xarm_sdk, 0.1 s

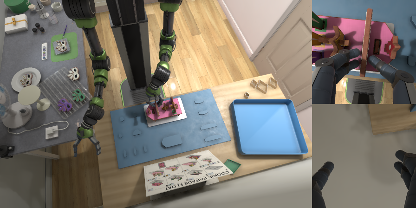R 677 -395 142, 91 -12 -40, 13 99 2, 113, tips 0 -66 145, 12 64 146, -12 64 147. L 466 52 113, 38 6 -93, 3 -100 -5, 15, tips 0 17 145, 12 -16 147, -12 -16 147. Base. Camera 904 -37 1172, -38 8 -92, 23 97 -1
right.set_servo_cartesian([676.6, -395.2, 142.0, 177.8, 66.2, 170.3])
right.set_gripper_position(759)
right.move_thumb(0.0, -65.7, 145.4)
right.move_index(11.5, 64.1, 146.3)
right.move_middle(-11.5, 63.9, 146.7)
left.set_servo_cartesian([465.9, 52.2, 113.4, -176.9, -22.1, 0.8])
left.set_gripper_position(103)
left.move_thumb(0.0, 16.8, 145.1)
left.move_index(11.5, -15.5, 146.7)
left.move_middle(-11.5, -15.6, 146.5)
base.move(0.0, 0.0, 0.0)

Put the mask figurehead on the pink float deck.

right.set_servo_cartesian([676.5, -395.2, 142.0, 177.8, 66.2, 170.3])
right.set_gripper_position(758)
right.move_thumb(0.0, -66.0, 145.4)
right.move_index(11.5, 63.4, 147.0)
right.move_middle(-11.5, 64.7, 146.6)
left.set_servo_cartesian([458.9, 52.3, 145.4, -177.2, -22.5, 0.4])
left.set_gripper_position(237)
left.move_thumb(0.0, 26.6, 145.1)
left.move_index(11.5, -25.9, 146.7)
left.move_middle(-11.5, -25.3, 146.6)
